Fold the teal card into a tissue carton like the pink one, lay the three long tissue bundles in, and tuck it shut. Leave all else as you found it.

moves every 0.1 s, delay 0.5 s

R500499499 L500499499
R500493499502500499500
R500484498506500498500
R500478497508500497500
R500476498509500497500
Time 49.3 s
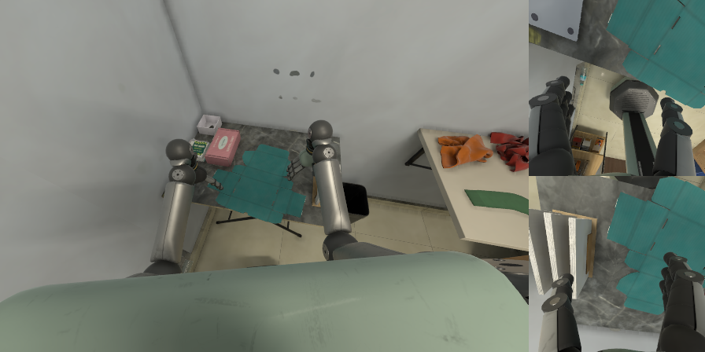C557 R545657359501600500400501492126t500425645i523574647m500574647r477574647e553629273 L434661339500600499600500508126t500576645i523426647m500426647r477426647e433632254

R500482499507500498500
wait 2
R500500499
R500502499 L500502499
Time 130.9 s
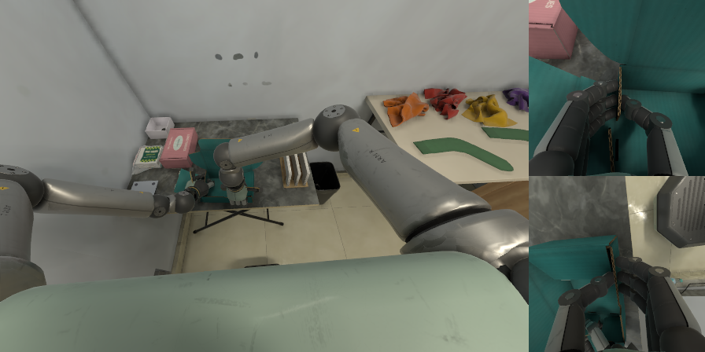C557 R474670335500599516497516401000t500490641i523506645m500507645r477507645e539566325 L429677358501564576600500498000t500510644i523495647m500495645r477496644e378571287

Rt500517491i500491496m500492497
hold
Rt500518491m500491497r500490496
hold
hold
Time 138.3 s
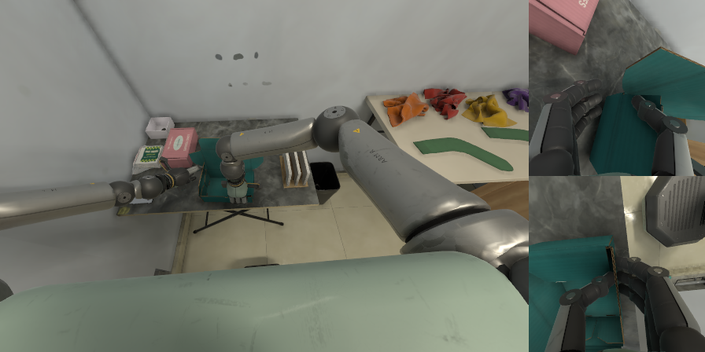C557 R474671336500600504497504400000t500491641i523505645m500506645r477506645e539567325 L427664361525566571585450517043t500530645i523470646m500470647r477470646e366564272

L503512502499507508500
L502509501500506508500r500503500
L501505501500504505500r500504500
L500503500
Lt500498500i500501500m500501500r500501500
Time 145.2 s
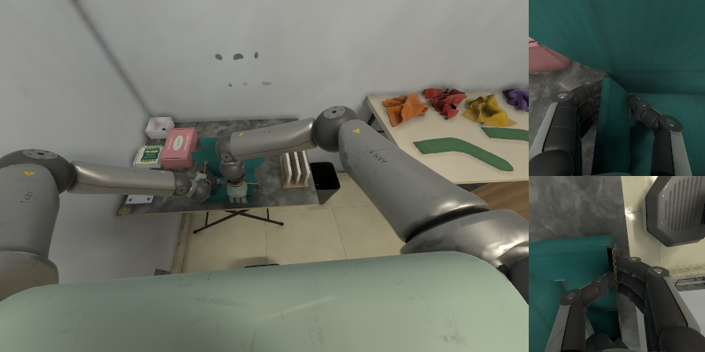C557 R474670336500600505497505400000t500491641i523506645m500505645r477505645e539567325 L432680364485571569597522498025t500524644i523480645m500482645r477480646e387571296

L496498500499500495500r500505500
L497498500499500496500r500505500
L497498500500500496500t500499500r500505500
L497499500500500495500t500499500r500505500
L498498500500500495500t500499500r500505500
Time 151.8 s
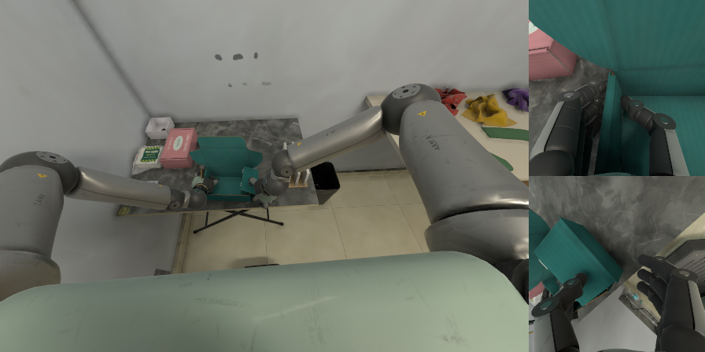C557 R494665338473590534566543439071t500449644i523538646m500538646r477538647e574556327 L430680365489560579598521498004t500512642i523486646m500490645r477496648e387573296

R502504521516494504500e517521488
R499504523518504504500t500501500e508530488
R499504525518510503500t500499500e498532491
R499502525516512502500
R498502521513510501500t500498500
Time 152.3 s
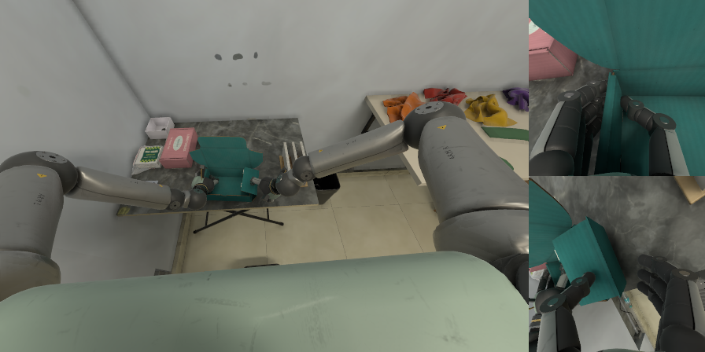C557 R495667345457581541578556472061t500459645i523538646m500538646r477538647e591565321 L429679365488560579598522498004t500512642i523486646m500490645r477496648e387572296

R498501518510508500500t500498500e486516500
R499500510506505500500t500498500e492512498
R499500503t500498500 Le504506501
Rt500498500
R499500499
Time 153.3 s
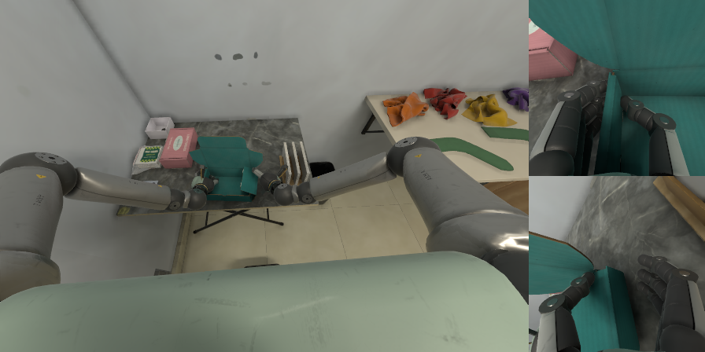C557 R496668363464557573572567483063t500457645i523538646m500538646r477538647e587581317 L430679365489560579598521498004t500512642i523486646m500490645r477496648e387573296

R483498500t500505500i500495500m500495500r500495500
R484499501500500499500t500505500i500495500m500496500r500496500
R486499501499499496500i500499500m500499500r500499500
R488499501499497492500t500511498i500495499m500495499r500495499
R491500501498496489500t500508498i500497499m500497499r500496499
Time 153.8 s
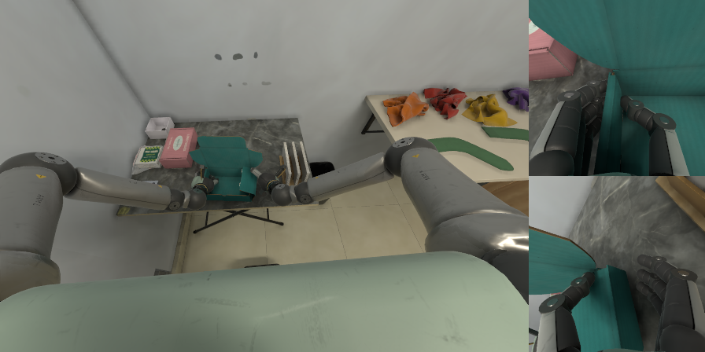C557 R491667363464556574571568482055t500462645i523535646m500534646r477534647e584582318 L430679365489560579598521498004t500512642i523486646m500490645r477496648e387573296

R492501501497495487500t500508498i500496499m500496499r500494499
R492502501497494487500t500502500i500499500m500499500r500493499
R493504501497493486500r500494500
R494506501498493486500t500499501
R494508502498493487500
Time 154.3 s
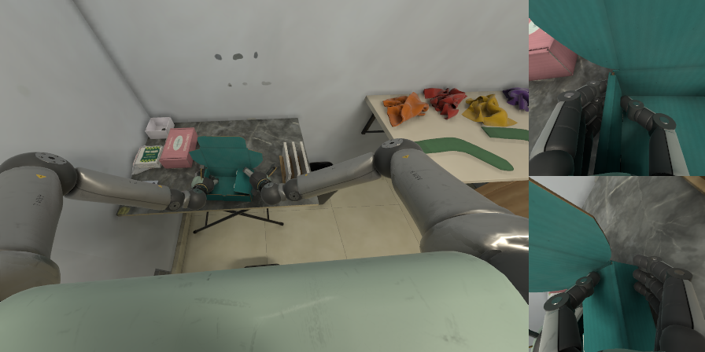C557 R485667363467560573577562484044t500468645i523530646m500530646r477534647e579584318 L429679365489560580598521498004t500512642i523486646m500490645r477496648e387573296

R495509502499493488500t500501500i500498500m500498500r500493499
R496507502499495491500t500500501i500499500m500499500r500494499
R498504501t500499501r500495500
R498502500500499499500
R499501500t500498500i500501500r500497500
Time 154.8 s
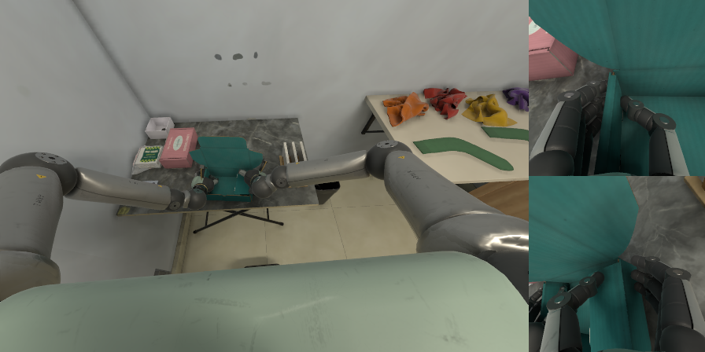C557 R483669364476570567592539491039t500472644i523528646m500528646r477533647e574586319 L429679365488559579598522499004t500512642i523487646m500490645r477495648e387573296

Rt500498500i500501501m500500501
R499503500500501497500t500504499i500498500m500497500r500493499
R499506499501502490500t500508498i500496500m500496500r500492499
R500507498502502485500t500509498i500495499m500495499r500492499
R500507498501501482500t500509498i500495499m500495499r500492499 Lt500482491i500513494r500518491
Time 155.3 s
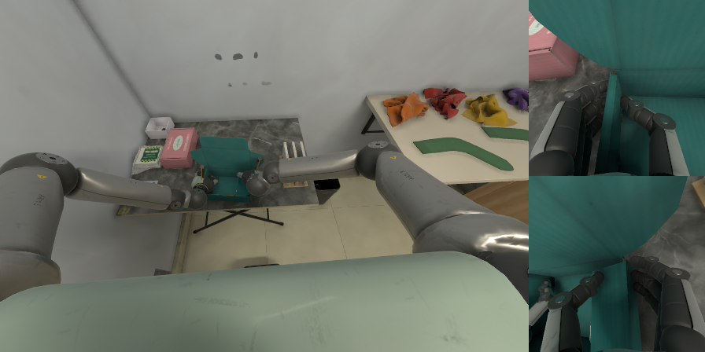C557 R482672364480573565596529497038t500472645i523527646m500528646r477531647e570587319 L429679365487559580597522499004t500512642i523487646m500490645r477495648e387573296

R501507499501501482500t500509498i500495499m500494499r500492499
R501507499501501482500t500509498i500495499m500493499r500493499
R501507498501500484500t500508498i500494499m500493499r500493499
R501507498500500486500t500508499i500492499m500493499
R500506499499500488500t500507498i500491498m500492498r500495499
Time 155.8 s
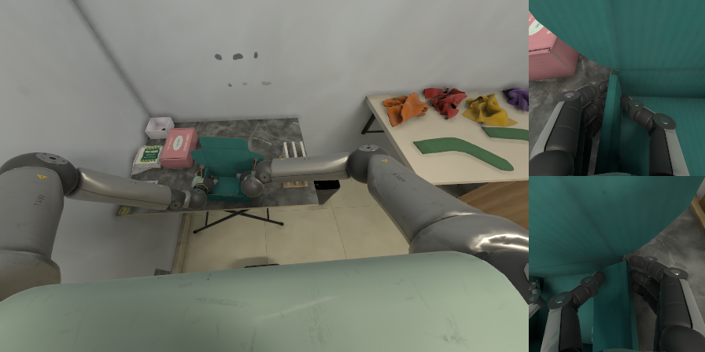C557 R482673364493574566599514495032t500475644i523524646m500525646r477527646e561592317 L429679365488559580598522499004t500512642i523487646m500490645r477495648e387573296

R499505499499500491500t500507498i500490498m500492498r500494499
R500505498500500494500t500504500i500492499m500495500r500496500
Rt500500501i500494499m500497500r500499501
Rt500497502i500495499m500498500r500501501
Rt500496502i500495499m500498500r500502501
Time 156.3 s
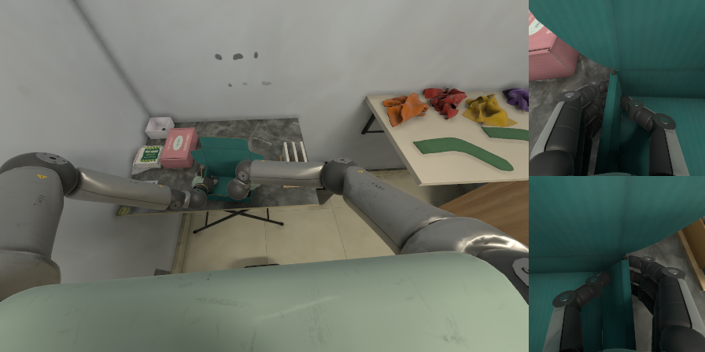C557 R483676364516572567598483495018t500484642i523522646m500519645r477518645e546598312 L429679365488559580598522499004t500512642i523487646m500490645r477495648e387573296

R501504499499499499500t500496502i500496499m500499500r500502500
Rt500502500i500490498m500495499r500498500
R501500499t500513496i500485496m500490497r500492498
R502500498499500501500t500517493i500483495m500488496r500490497
R503500498500500503500t500519492i500482494m500487496r500490497
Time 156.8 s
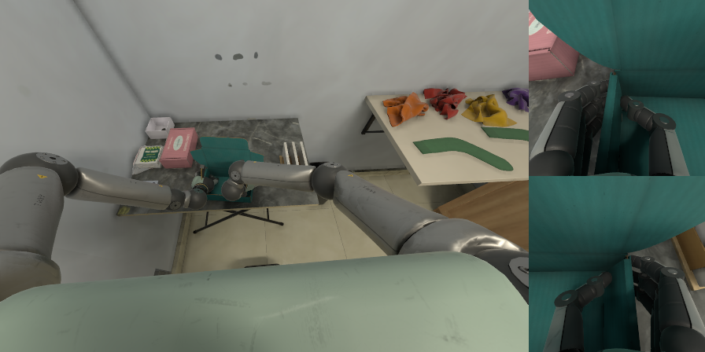C557 R483676364520571568597478494019t500483643i523523646m500520646r477518646e543599311 L429679365488559580598522499004t500512642i523487646m500490645r477495648e388573296

R504500499500500504500t500520492i500482494
R504499499500500504500t500520491i500482494m500488496
R504499499500500504500t500521491m500488496r500492497
R504499500500499504500t500522490i500483494m500488496r500492497
R503499500500499505500t500521490i500484494m500489496r500492497
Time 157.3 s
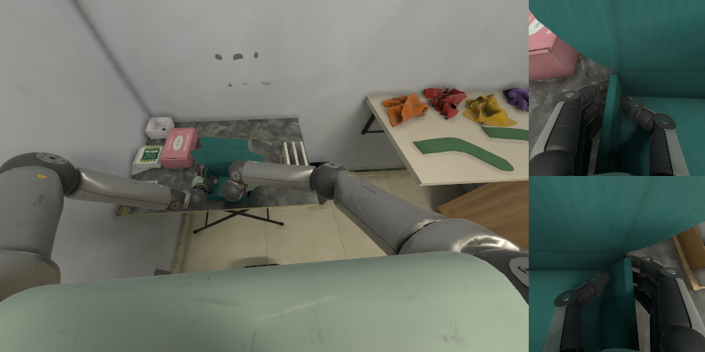C557 R484676363518572567598480495018t500482644i523521646m500518646r477514645e545599312 L430679365488559580598522498004t500512642i523487646m500490645r477495648e388573296

R501499499500500505500t500519491i500485495m500490497r500492498
R501499499500500504500m500490497r500492498
R501499499500500504500r500491497
R501499500500500504500t500519491i500486495m500490497
R501499500500500504500t500517492i500488496m500491497r500492497
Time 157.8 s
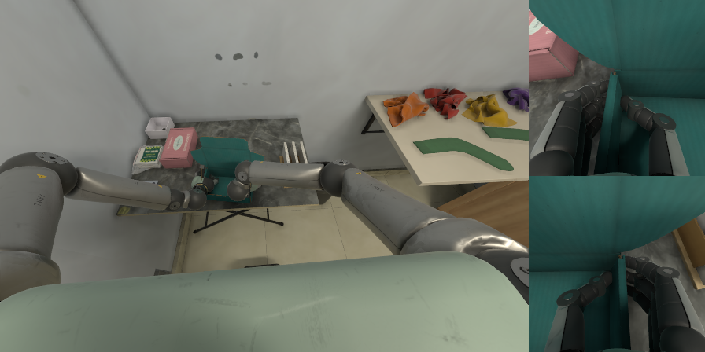C557 R485676363512573567599488495004t500489642i523513644m500511644r477509644e552597314 L429679365489559580598522498004t500512642i523487646m500490645r477495648e387573296

Rt500512495i500491497m500494498r500495498
Ri500492497
Rm500495498
Rt500514494i500491497m500494498r500494498
hold
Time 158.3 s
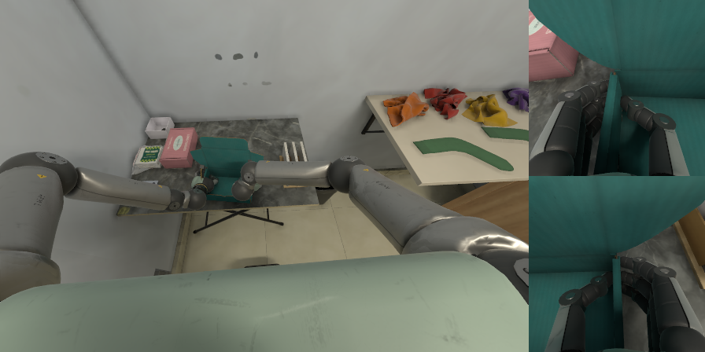C557 R486676363508573567600495494004t500488643i523511644m500510645r477509644e556596315 L429679365489559580598522498004t500512642i523487646m500490645r477495648e387573296

R500500500501500498500t500511496i500493498m500496499r500495499
R499501499502500495500t500508497i500494498m500497499r500496499
R499502498503500493500t500506498i500495498r500497500
R499503498503500492500r500498500
R499503498503500492500i500493497m500497499r500498499
R499504497503500492500t500507497i500492497
R499504497505500494500t500508497i500490496m500496499r500497499
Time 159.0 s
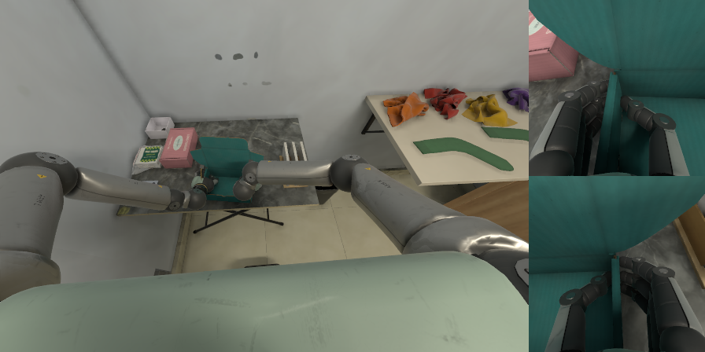C557 R486676363508573568600494494005t500488644i523511645m500510645r477509645e554596315 L429679365488559580598522498004t500512642i523487646m500490645r477495648e387573296

R500505497506499496500
R500505497506498498500t500506498r500499500
R501505497506498499500
R501505497504499500500
R501505497502499500500
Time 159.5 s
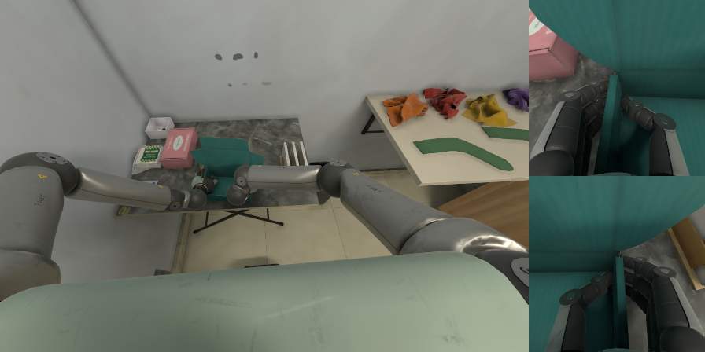C557 R485677363518567572598481493005t500488644i523514646m500511645r477509645e546599312 L429679365488559580598522498004t500512642i523487646m500490645r477495648e388573296

Rt500504499i500487495
hold
hold
R501507497507498499500
R501508497511497499500
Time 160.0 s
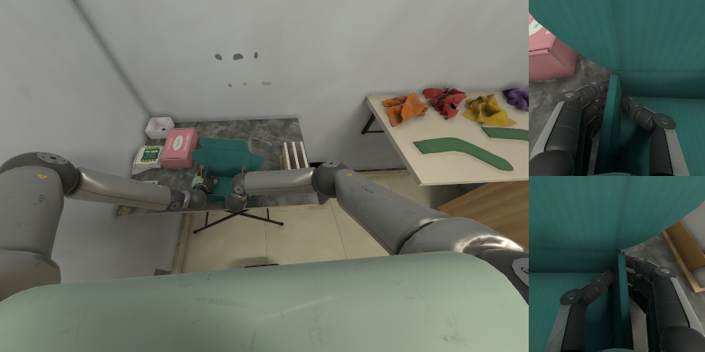C557 R485677363519560578598480492005t500489644i523515647m500512646r477509645e545598312 L430679365488559580598522498004t500512642i523487646m500490645r477495648e388573296

R501508497509497499500t500507497i500492498
hold
Ri500491497
Rr500497499
Rt500508496i500489496m500493498r500496499
R502508496t500516491i500485494m500488496r500491497e491493503 Lt500480490i500513494m500511495r500519490
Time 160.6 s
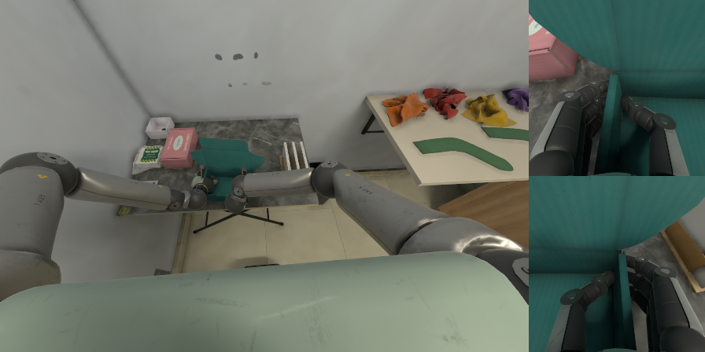C557 R485677364520556580597479491006t500489644i523516648m500513646r477510645e543598312 L430679365488559580598522498004t500512642i523487646m500490645r477495648e388573297

Rt500521487i500482492m500485494r500488495e484489503
Rt500521488i500481492e479487503
Rt500521488m500485494r500488495e477487503
Re476487502
Rt500519490i500483494m500486495r500489496e476487500 Lt500482491i500512495m500510496r500518492
R503506497502497500500t500509496i500492497m500494498r500495498 L500504500499502499500t500492497i500506498m500504498r500508497
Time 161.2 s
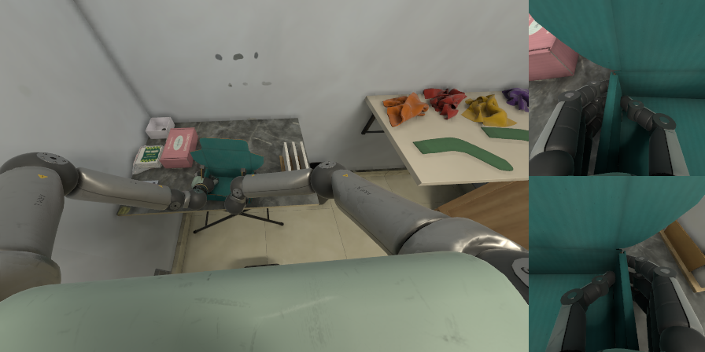C557 R485678363520556580597479491004t500491643i523516648m500513646r477509645e540597312 L430680365488559580598522498004t500512642i523487646m500490645r477495648e388573297

R503503497497498501500t500499500i500499500m500499500r500499500 L500502501495502500500t500501500i500499500m500499500r500500501
R503501498494499501500i500501500m500501500r500501500 L500501501493502500500r500499500
R502500499493499501500 L500500501493502500500t500501500i500499500m500499500
R502499499494499501500t500500499i500502500m500502500r500502500 L500499501495502500500i500499500m500499500r500499499
R502497499496500501500t500499500i500502500m500502500r500502500 L499498500497501500500t500502500i500498500m500498500r500499499
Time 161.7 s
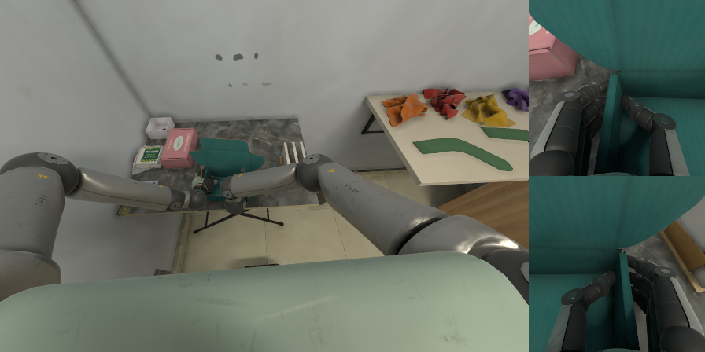C557 R485678363520556580597479491004t500491643i523516648m500513646r477509645e531590314 L430680365488560579598522498004t500512642i523487646m500490645r477495648e388573296

R501491496498500500500t500494500i500505499m500506500r500507500 L500492497498500500500t500506500i500494500m500494500r500494499
R500484492t500491501i500503499m500505500r500508500 L500484493t500511501m500492500r500491499
R499479489t500490501i500501499e497493503 L500478489t500512502m500493501r500489499
R498475488500500501500t500494501e480468508 L500475488t500507502m500495501r500490500
R499470488t500497501r500502501e467442511 L500472488t500502502r500493500
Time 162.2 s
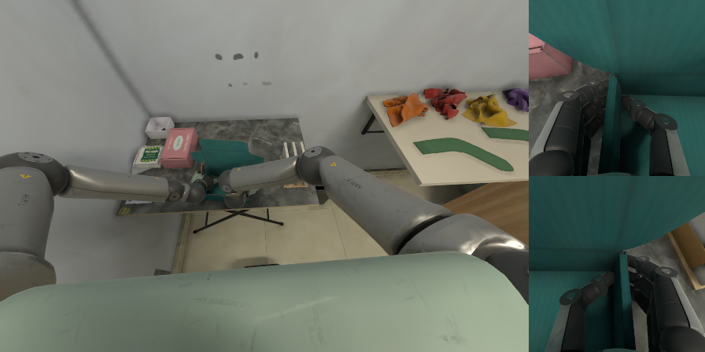C557 R485678362519566572598479493008t500488643i523518648m500514646r477511646e534587315 L430680365490568573598521493008t500514643i523485646m500489646r477493648e385570294

R503465489499501500500e469435508 L498467488499500500500t500498501
R507467491496501501500e489443509 L492467486495499499500t500497500
R512474495491501504500e514455513 L484471485490498497500m500499500
R516480499486501508500 L476476483484497496500
R519481501481500511500 L468477482479495495500t500499500
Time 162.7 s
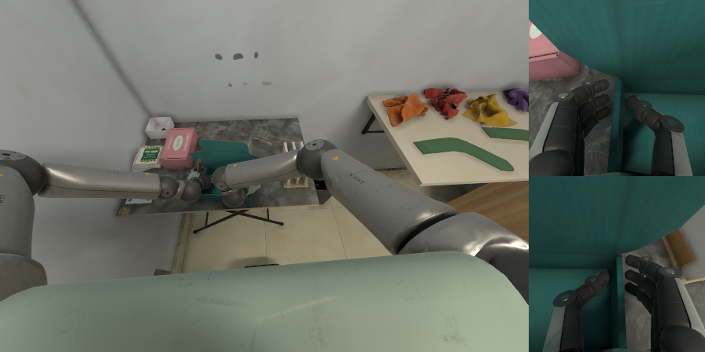C557 R484668358518567572598480494023t500479644i523521647m500520646r477519646e527573319 L429670361490569572598521493028t500526644i523480646m500480646r477481647e378564289

R521480502479500512500 L467480482479494495500
R521479502478500513500 L473485485483495496500
R520479501477499514500e573491502 L484491490489497497500
R520479501478499514500e568498496 L494496496495499499500
R521482502479500513500
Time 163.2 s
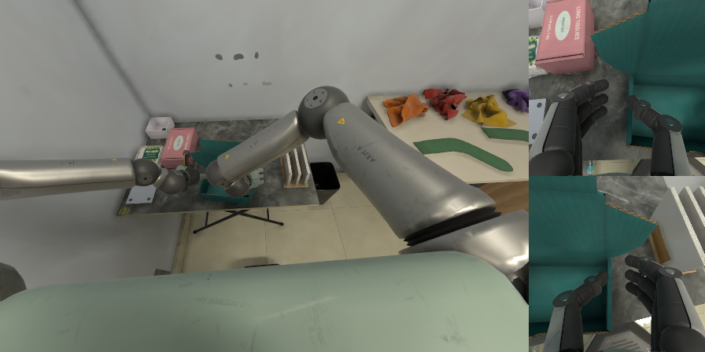C557 R490654355513579560599488495024t500478645i523521647m500520646r477520647e539550327 L421655353492581558599515493026t500523645i523480646m500479646r477479647e368553278

R520485503482500511500 L501500499
R525487508485499509500
R534490515487498508500
R544495522491497506500
R550501528496496503500
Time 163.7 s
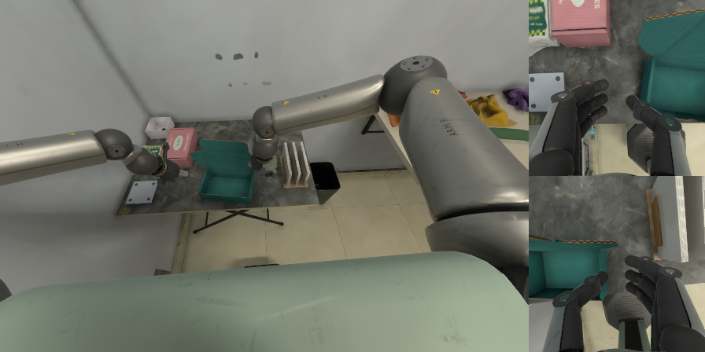C557 R500643355491597525599510496024t500478645i523521647m500520646r477520647e575544327 L411649347494592540600508497026t500523645i523480646m500479646r477479647e365548274

R553504532499495500500
R553505532500495500500
R552504532500496500500
R551504531501496499500
R543503526501496499500
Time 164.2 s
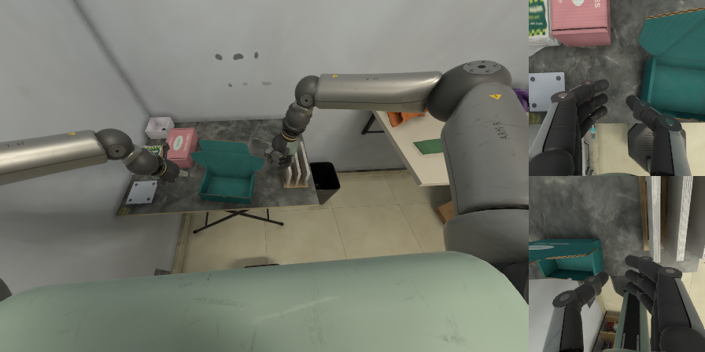C557 R517639363477597501597523496024t500478645i523521647m500520646r477520647e592544322 L411650347494592540600508497026t500523645i523480646m500479646r477479647e365548274

R533502519501497500500
R519501510
hold
R500500499
hold
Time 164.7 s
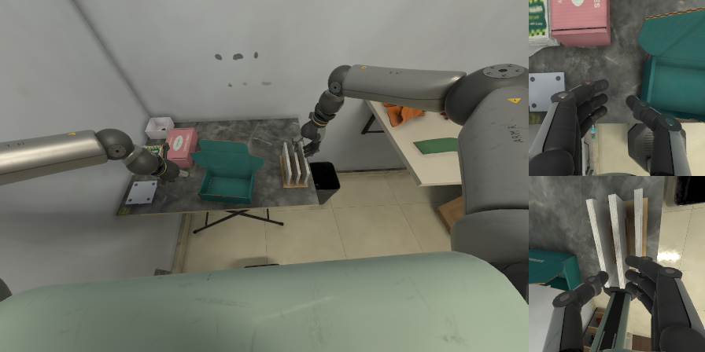C557 R544641380477597499597523504024t500478645i523521647m500520646r477520647e595544320 L410650347494592540600508497026t500523645i523480646m500479646r477479647e365548274

hold
hold
hold
R501499498
hold
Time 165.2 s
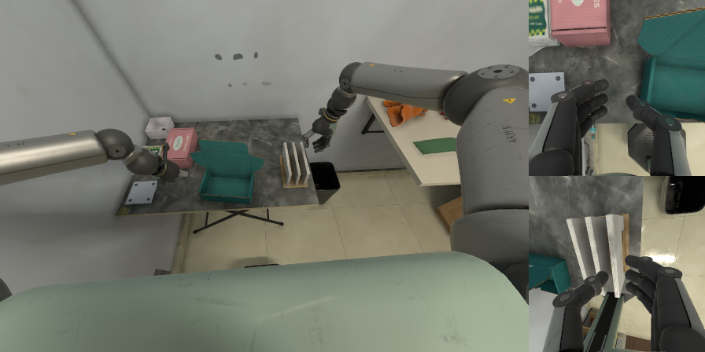C557 R551642384477597499597523506024t500478645i523521647m500520646r477520647e595545320 L410650347494592540600508497026t500523645i523480646m500479646r477479647e365548274

hold
R499501498
R496507496
R492514495
R490519494
R490521494
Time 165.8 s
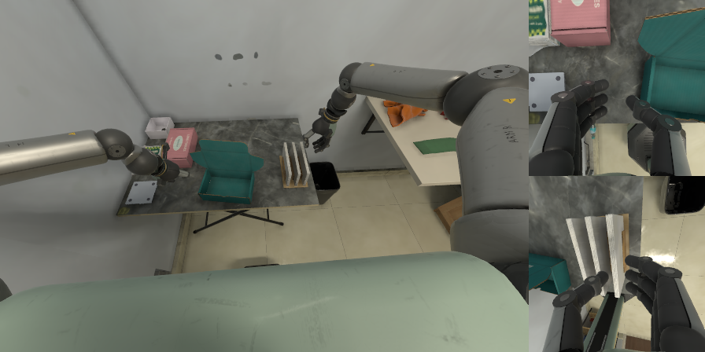C557 R551642384477597499597523506024t500478645i523521647m500520646r477520647e595544320 L410650347494592540600508497026t500523645i523480646m500479646r477479647e365548274

R494521495
R499519498
R501518499
R500515499500500500500
R500508498
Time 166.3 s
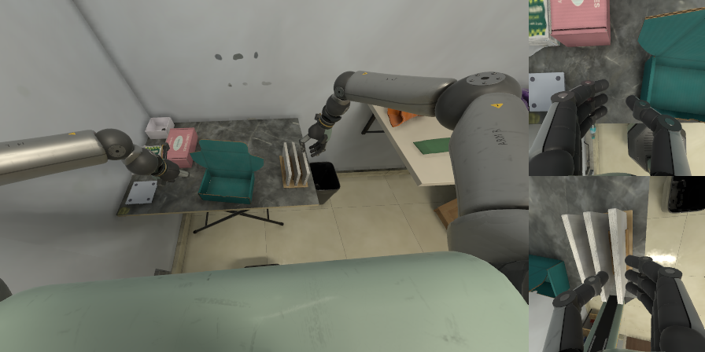C557 R547650382477597498597523506024t500478645i523521647m500520646r477520647e593549321 L410650347494592540600508497026t500523645i523480646m500479646r477479647e365548274

hold
R501499499
hold
Rt500501500i500498500m500499500r500498500
Rt500504500i500494500m500495500r500495500
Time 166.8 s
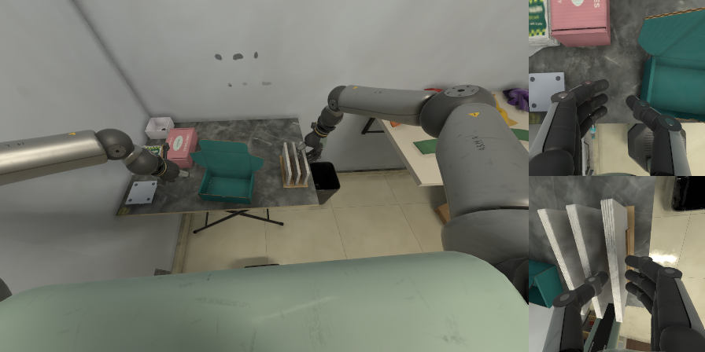C557 R546659382477597498597523506024t500478645i523521647m500520646r477520647e591554322 L411650347494592540600508497026t500523645i523480646m500479646r477479647e365548274

Rr500495500
Rt500504500i500494500m500495500r500495500
Rt500504500i500494500m500495500r500495500
Rt500504500i500494500m500495500r500495500
Rt500504500i500494500m500495500r500495500
Rt500499500i500499499m500495500r500494500
Rt500502499i500498499m500499499r500499499
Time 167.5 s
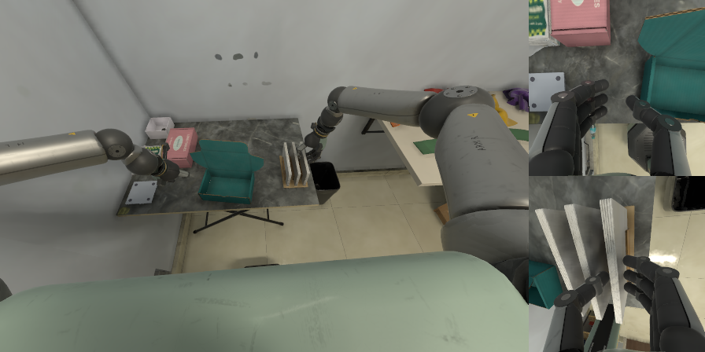C557 R547659382477597498597523506016t500482645i523515647m500515647r477515647e591554322 L410650347494592540600508497026t500523645i523480646m500479646r477479647e365548274

Rt500505498i500497498m500499499r500498498
Rt500510496i500495498m500498498r500498498
Rr500496498
Rm500497499
Ri500495498
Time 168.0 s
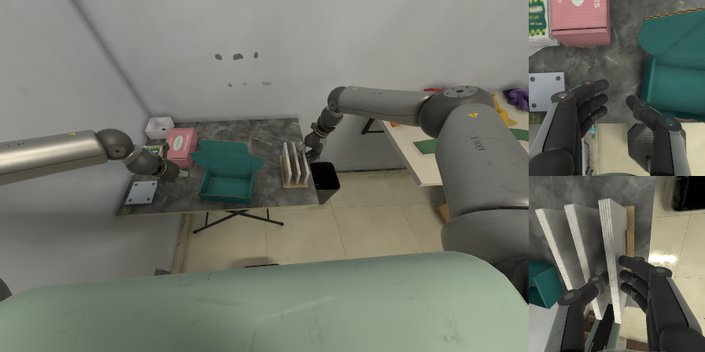C557 R547659382477597498597523506010t500483645i523511647m500511647r477510647e591554322 L410650347494592540600508497026t500523645i523480646m500479646r477479647e365549274

hold
hold
R500497499
R500488499
R500477499
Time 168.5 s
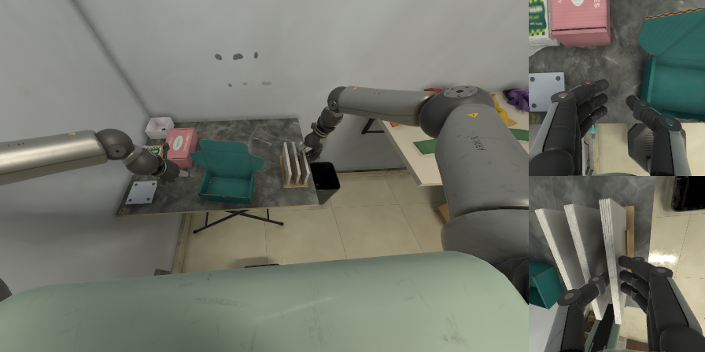C557 R547659382478597498597523506009t500485644i523511646m500511646r477511646e591554322 L410650347494592540600508497026t500523645i523480646m500479646r477479647e365548274

R501469498
R500464496
R500457490
R499452484499501500500
R497457479499506500500
R494468474500511501500e519486487
R492482472500515501500e521493486
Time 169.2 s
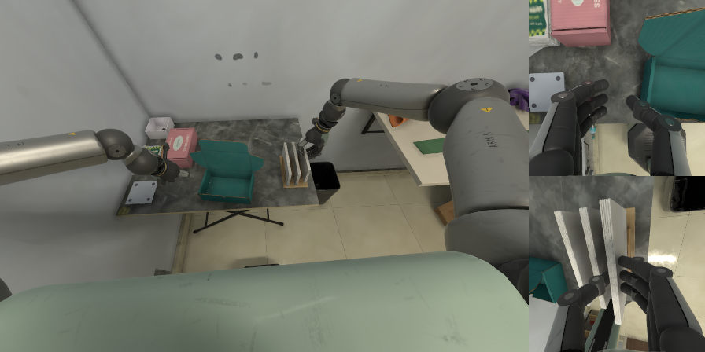C557 R546647381477597499597523506008t500485644i523510646m500511646r477511646e594547320 L410650347494592540600508497026t500523645i523480646m500479646r477479647e365548274

R490492470500520502500
R487499467500524502500
R486500463500527502500t500506498i500494498m500496498
R486500467500526502500
R485499472500523502500
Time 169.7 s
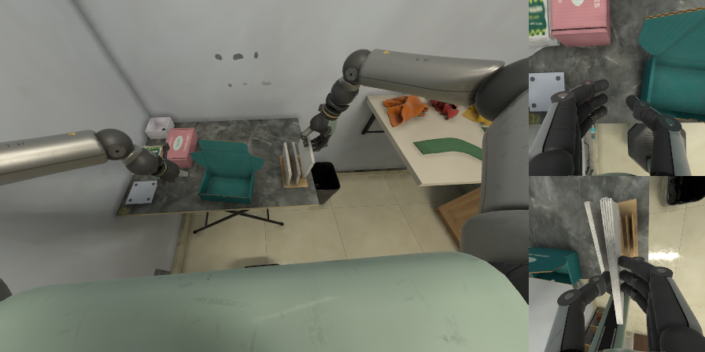C557 R544628372477597502597523495008t500486644i523510646m500511646r477511646e606537313 L410650347494592540600508497026t500523645i523480646m500479646r477479647e365548274

R482500479501521502500
R478501486502521502500
R470502491502523502500e479500517
R463503493503526502500e468500524
R458503494504528502500e455500529
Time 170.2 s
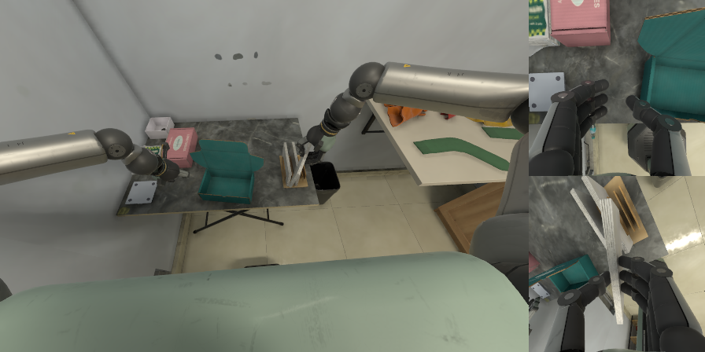C557 R537627355477596513584527453008t500485644i523510646m500511646r477511646e614541308 L410649347494592540600508497026t500523645i523480646m500479646r477479647e365548274

R456503494504529502500
R455502494504529502500e436492528
R453503495505529503500e422481524
R448505497505526502500e410473516
R442507500505521501500e406480507
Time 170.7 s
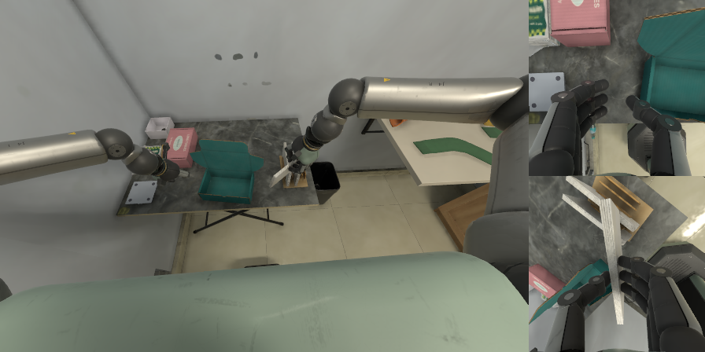C557 R522629349482595527556532423008t500485644i523510646m500511646r477511646e601542317 L410650347494592540600508497026t500523645i523480646m500479646r477479647e365549274

R439509503505515501500e410489497
R438510505505510501500e419502491
R440510506505508501500e429514487
R443510505504507501500
R454507503503505500500
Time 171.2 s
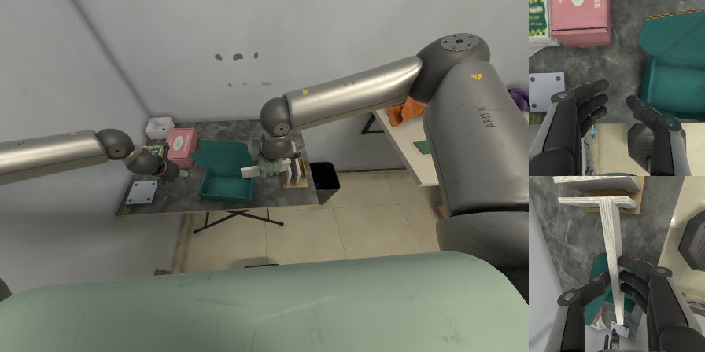C557 R492632348497591542508542410008t500485644i523510646m500511646r477511646e558533327 L411650347494592540600508497026t500523645i523480646m500479646r477479647e365549274

R468505502503503500500
R484502501
hold
R502498499500500501500
hold
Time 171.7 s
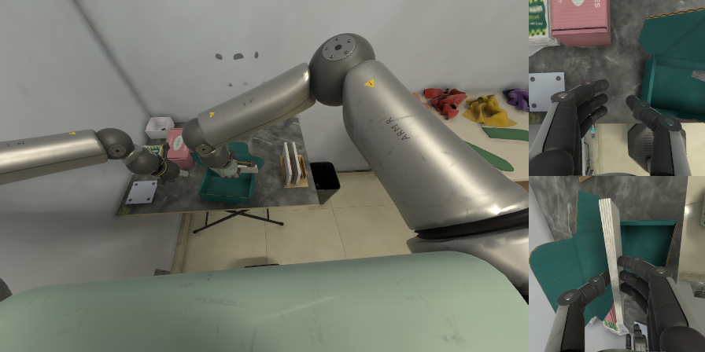C557 R461637352504588548494548413008t500485644i523510646m500511646r477511646e522538320 L411650347494592540600508497026t500523645i523480646m500479646r477479647e366548274

R501501500
R502510503
R503521507
R504530510
R504533510501501500500e499532500
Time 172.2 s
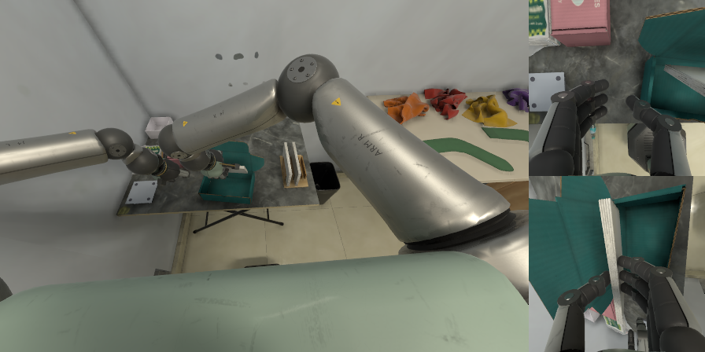C557 R457638352504587550492550414008t500485644i523510646m500511646r477511646e517540318 L411649347494592540600508497026t500523645i523480646m500479646r477479647e366548274

R503530508e502536500
R503525505e504531500
R502520504e504526499
R501518503e503524498
R501510502e501515498
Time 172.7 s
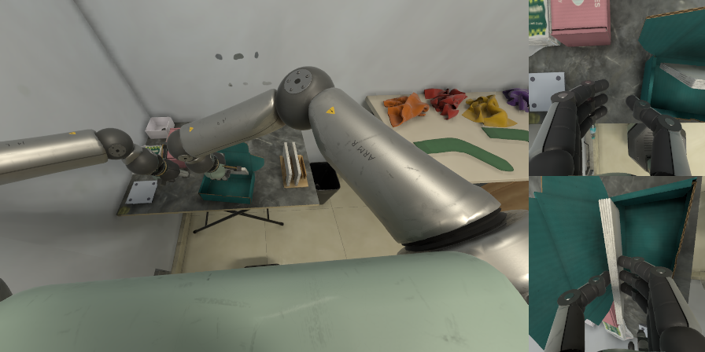C557 R458648356504587550492550414008t500485644i523510646m500511646r477511646e517549318 L411650347494592540600508497026t500523645i523480646m500479646r477479647e366548274

hold
R501499499
hold
hold
hold
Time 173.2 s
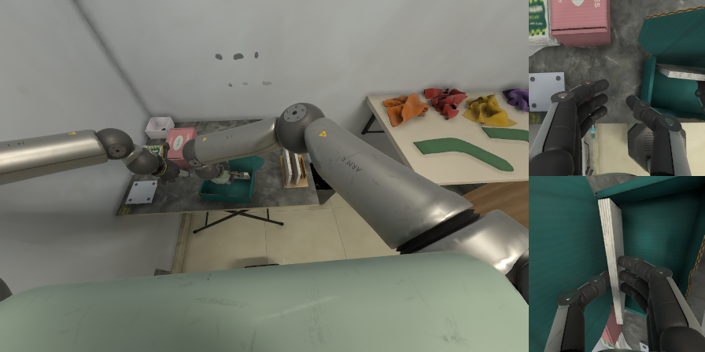C557 R458661359505587550492550414008t500485644i523510646m500511646r477511646e519563317 L411650347494592540600508497026t500523645i523480646m500479646r477479647e366548274

R502498500
hold
hold
hold
R502497500499500500500t500503500i500497499m500499500r500498500
R502496500498500500500t500499500i500499500m500499500r500499500
